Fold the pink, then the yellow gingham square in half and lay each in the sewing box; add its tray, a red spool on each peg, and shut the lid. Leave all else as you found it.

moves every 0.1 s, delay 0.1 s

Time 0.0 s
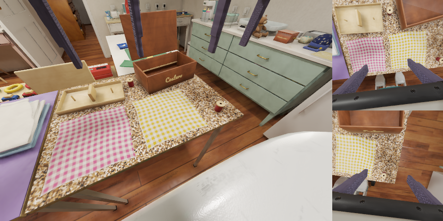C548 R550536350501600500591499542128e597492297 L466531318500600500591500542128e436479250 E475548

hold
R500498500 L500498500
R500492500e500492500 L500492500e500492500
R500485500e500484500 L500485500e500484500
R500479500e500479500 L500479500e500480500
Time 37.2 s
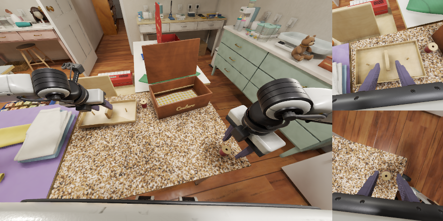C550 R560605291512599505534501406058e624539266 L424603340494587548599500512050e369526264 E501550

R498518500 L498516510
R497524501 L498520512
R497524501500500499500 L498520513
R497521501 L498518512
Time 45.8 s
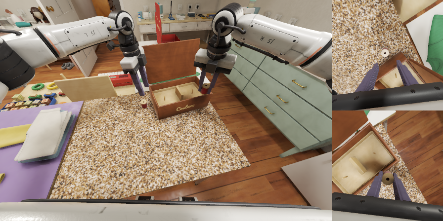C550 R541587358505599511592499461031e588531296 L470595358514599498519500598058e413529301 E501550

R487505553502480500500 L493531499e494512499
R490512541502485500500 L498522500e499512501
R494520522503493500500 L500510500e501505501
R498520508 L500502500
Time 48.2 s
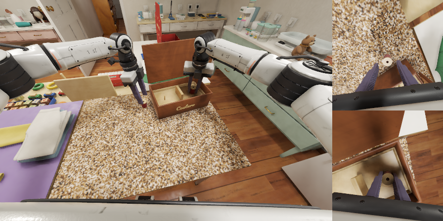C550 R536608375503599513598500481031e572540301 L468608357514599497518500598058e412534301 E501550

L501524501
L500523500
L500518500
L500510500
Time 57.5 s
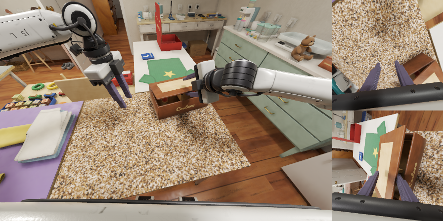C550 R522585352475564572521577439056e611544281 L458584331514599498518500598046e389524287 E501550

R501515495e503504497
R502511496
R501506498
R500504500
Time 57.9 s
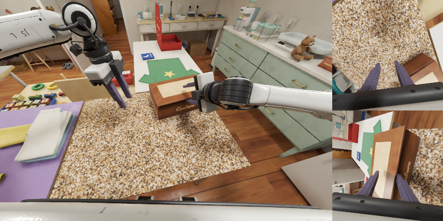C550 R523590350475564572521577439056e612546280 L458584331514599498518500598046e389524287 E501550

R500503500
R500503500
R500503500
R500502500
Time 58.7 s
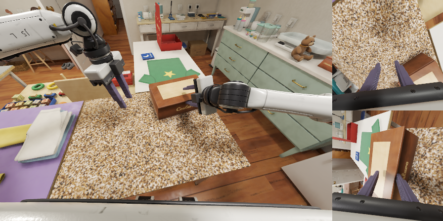C550 R523593350475564572521577439056e612547280 L458584331514599498518500598046e389524287 E501550

hold
R503498490
R507495481499500500534
R507488481494500498500
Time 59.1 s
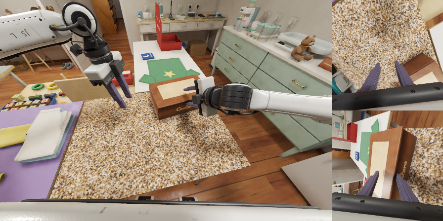C550 R524592346475565572521576439056e614547278 L458584331514599498518500598046e389524287 E501550

R506480485489500496500
R504474486486500495500
R504471486484500494500
R504469487484500494500
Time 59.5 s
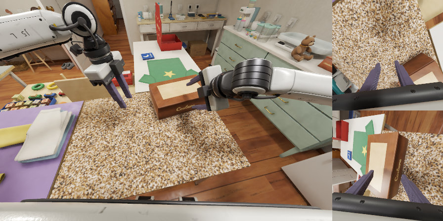C550 R526583341479577561525564428090e613539279 L458584331514599498518500598046e389524287 E501550

R504469488484500495500
R504474489487500496500
R503480491490500497500
R501489495494500498500
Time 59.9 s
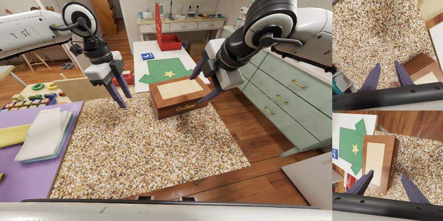C550 R528571335485590541529544415090e608528283 L458584331514599498518500598046e389524287 E501550

hold
hold
hold
hold
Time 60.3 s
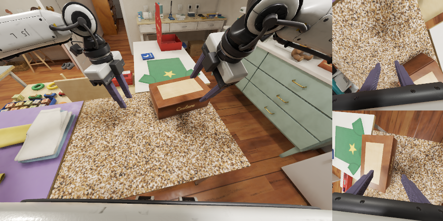C550 R528570335486591540530542414090e607527284 L458584331514599498518500598046e389524287 E501550

hold
hold
hold
hold
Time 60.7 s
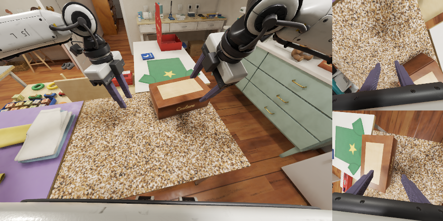C550 R528570335486591540530542414090e607527284 L458584331514599498518500598046e389524287 E501550

hold
hold
hold
hold
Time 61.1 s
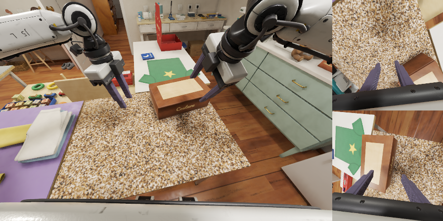C550 R528570335486591540530542414090e607527284 L458584331514599498518500598046e389524287 E501550

done
